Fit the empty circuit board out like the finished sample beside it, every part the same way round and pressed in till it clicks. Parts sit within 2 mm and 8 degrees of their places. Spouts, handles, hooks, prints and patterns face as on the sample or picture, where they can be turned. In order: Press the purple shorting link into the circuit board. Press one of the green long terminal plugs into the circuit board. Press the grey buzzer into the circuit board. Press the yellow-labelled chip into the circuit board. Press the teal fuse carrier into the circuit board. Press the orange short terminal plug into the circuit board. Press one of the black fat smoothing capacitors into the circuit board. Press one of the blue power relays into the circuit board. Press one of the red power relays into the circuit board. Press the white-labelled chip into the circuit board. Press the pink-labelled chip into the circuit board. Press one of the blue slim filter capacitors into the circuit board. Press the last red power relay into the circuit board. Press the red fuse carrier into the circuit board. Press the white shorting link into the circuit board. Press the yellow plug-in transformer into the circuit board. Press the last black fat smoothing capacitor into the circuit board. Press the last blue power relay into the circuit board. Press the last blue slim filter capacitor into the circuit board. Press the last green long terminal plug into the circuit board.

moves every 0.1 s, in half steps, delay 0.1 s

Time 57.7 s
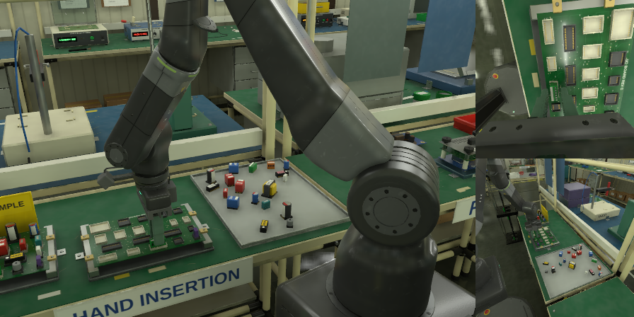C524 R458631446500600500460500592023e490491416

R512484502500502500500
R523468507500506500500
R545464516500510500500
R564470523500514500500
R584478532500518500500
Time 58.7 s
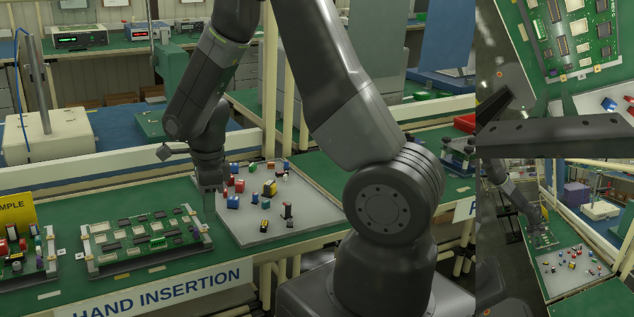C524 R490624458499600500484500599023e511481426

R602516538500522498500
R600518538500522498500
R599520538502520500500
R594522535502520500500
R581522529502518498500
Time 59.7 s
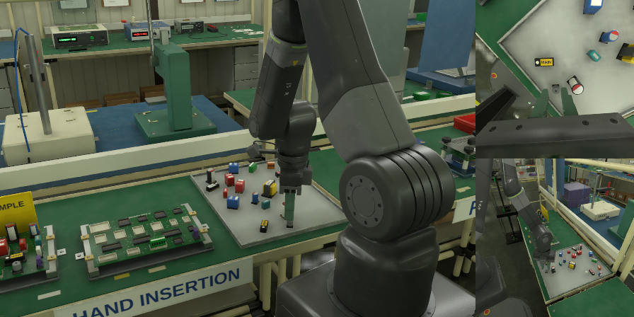C524 R530634473500600500514500599023e525486448

hold
R502500498
R502502498
R500512498
R500520498
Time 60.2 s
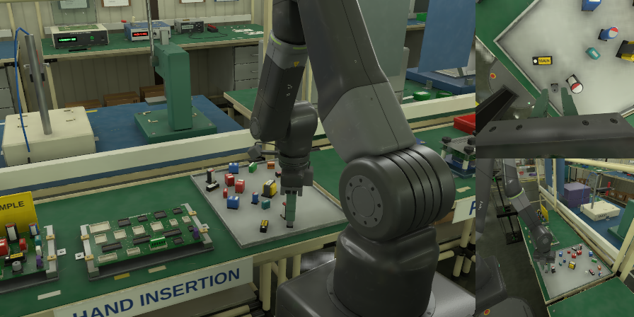C524 R530634473500600500513500599023e525487449

R500520498
R500514500500498500500
hold
R502500498500500500500
hold
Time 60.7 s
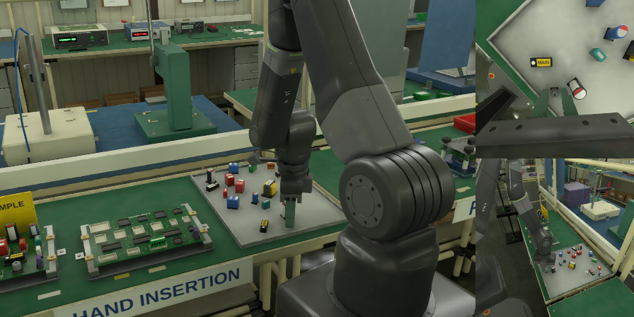C524 R530638473500600500513500599023e523490452

R500498498500500500477
hold
hold
R502500498
hold
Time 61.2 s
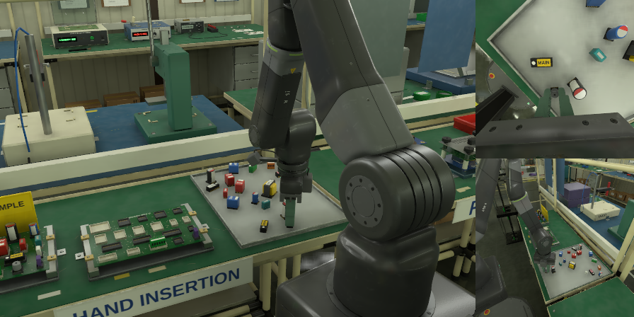C524 R530638473500600500513500599014e523490452

hold
R497492496500504500500
R489478494500512500500
R474466488500520500500
R457462482500528500500
R438462475500534500500
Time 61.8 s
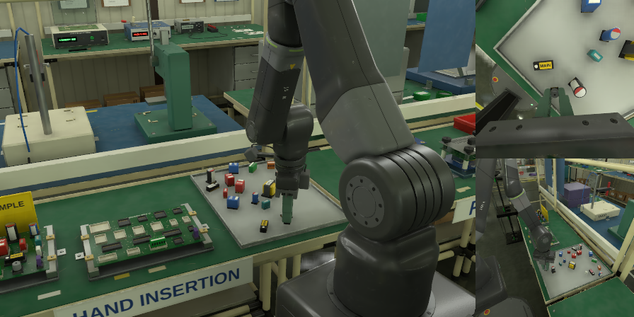C524 R526633471500600500523500597013e522485444

R423462471500536500500
R416466468500534500500
R416470466500534502500
R414476466500536502500
R414480466498536502500
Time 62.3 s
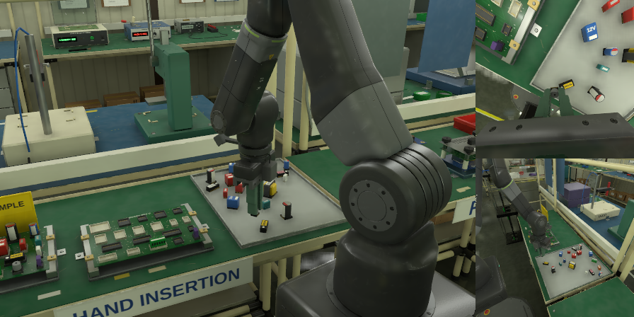C524 R505624464500600501553499585013e515480429

R414486466498536500500
R414494466500536500500
R416504468500536502500
R420512467500536502500
R427520472498534502500
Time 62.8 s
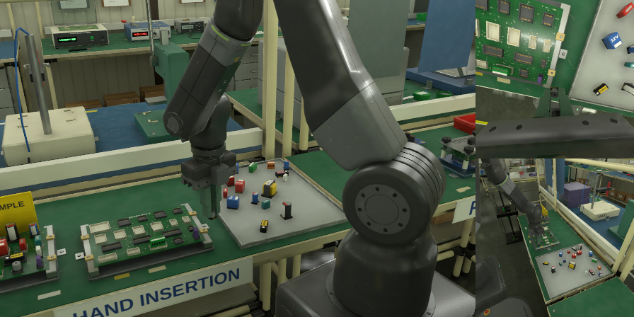C524 R482623455500600500578499562013e505482421

R440526476498534500500
R457528482500530500500
R474526488500522502500
R487518494500512502500
hold
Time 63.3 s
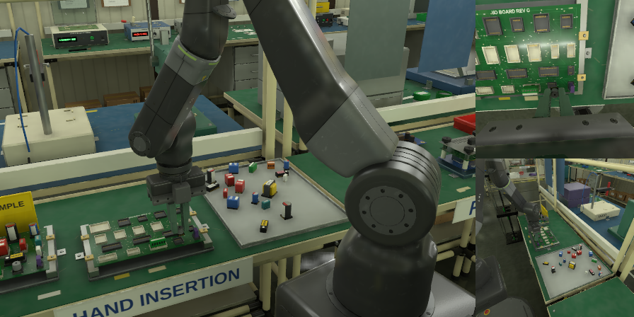C524 R469630450500600500591500540013e496488420

hold
hold
R502504500
R502510500
R502514500
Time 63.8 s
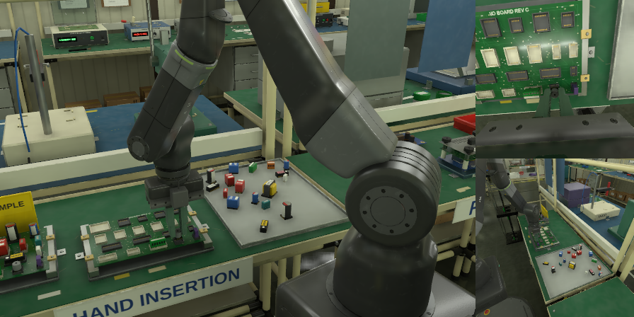C524 R468631450500600500592500540013e494489420

R502514500
R502514500
R502520500
R502524500
R502528500
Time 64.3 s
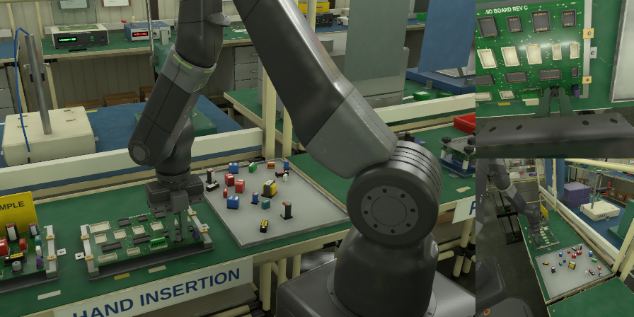C524 R468633450500600500592500540014e493490421

R502530500
hold
hold
hold
R504508499
R504494499
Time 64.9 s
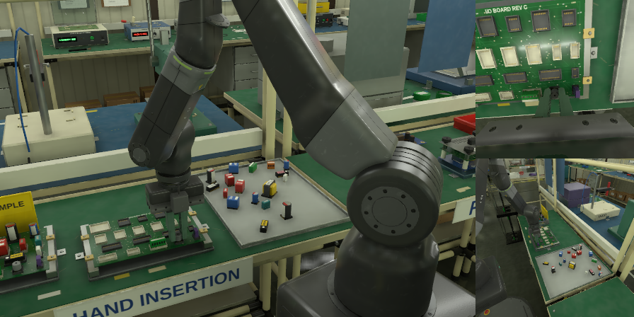C524 R468633450500600500592500540013e493491421

R504492499
hold
R502490500
hold
R502490500500500500510
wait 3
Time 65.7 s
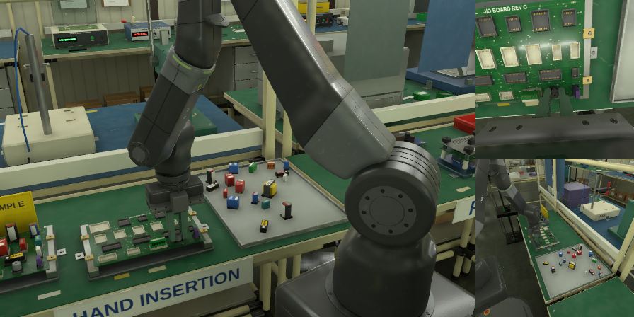C524 R468633450500600500592500540013e493490421

hold
hold
R502500500
R504488499
R508474501500502500500
R523472507500506500500
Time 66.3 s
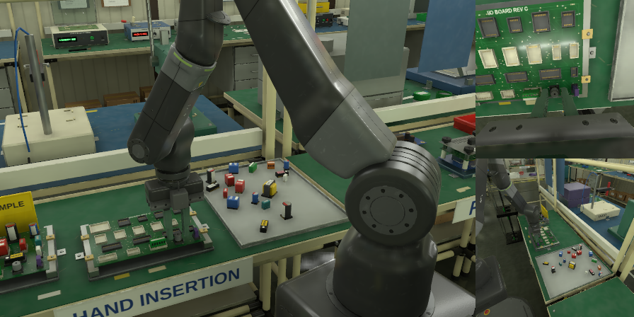C524 R468630450500600500592500540023e496488420

R539478515500512500500
R556486524500520500500
R569494530500526500504
R582502535500530500500
R586508536500530500500
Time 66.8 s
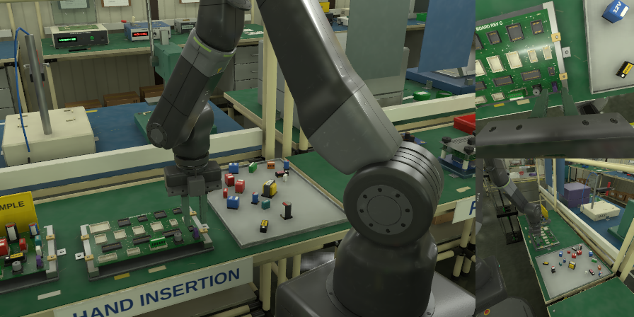C524 R481627456500600500597500524025e505484425

R586512538500530500500
R584516538500532500500
R584518534502532500500
R580520533502528498500
R569520528500524498500
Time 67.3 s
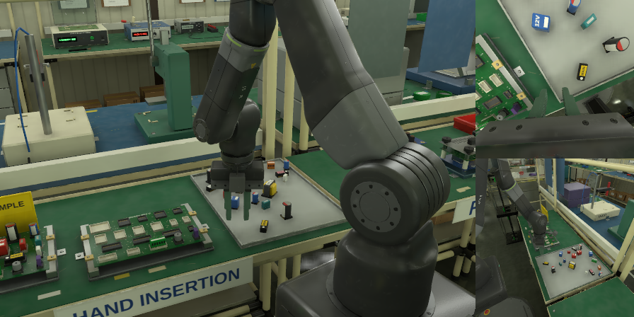C524 R504631466499600500600501495027e513485437

R554518523500520500500
R537516515502514500500
R521512507
R510506503500502500500
R504500499500502500500
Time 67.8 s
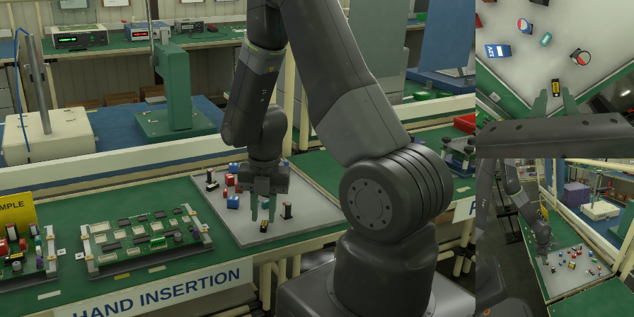C524 R515635470500600500598500482027e515488444

hold
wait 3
R500500498
hold
hold
hold
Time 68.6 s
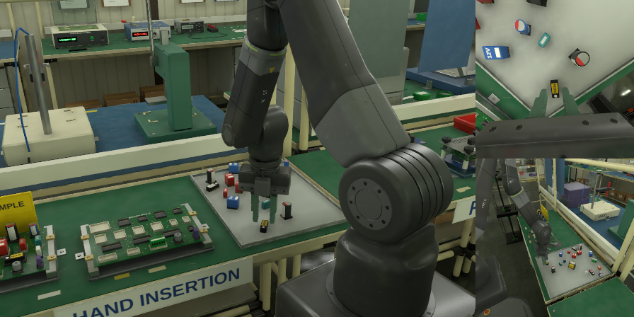C524 R515635470500600500598500481027e515488444

R500510498
R502520500
R502518500
R502512500
hold
hold
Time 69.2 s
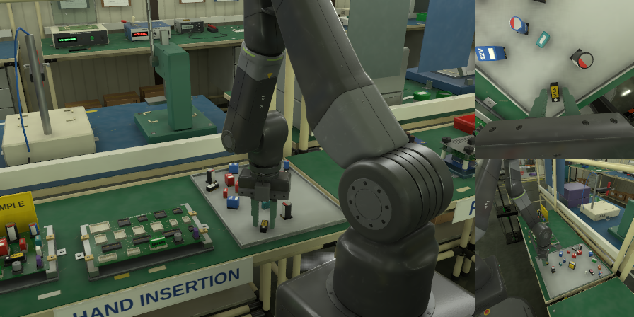C524 R515639470500600500598500481027e513491447

hold
R500498498500500500473
hold
hold
hold
hold
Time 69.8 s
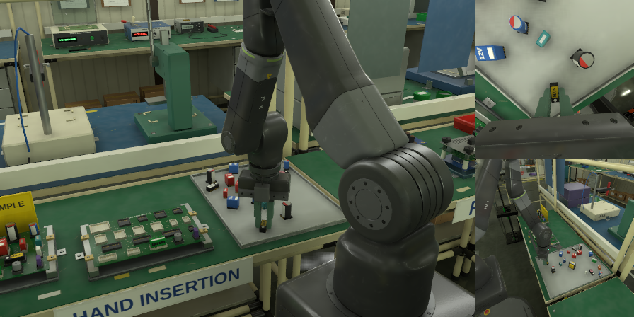C524 R515639470500600500598500481014e513491447

hold
R498492498500504500500
R489478495500512500500
R475466492500522500500
R458462486500530500500
R441464482500536500500
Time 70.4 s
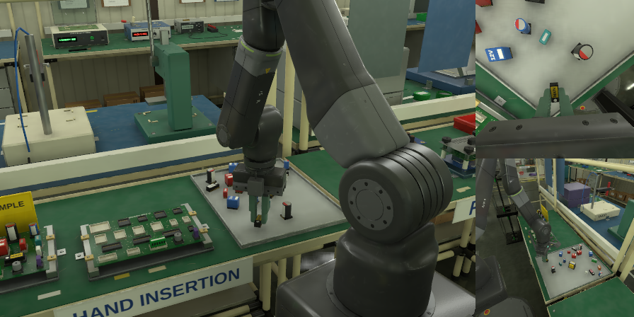C524 R509633469500600500594500467014e513487440

R426466478500538500500
R420470477500538500500
R416476476500538502500
R416484476500538502500
R418490476500538500500
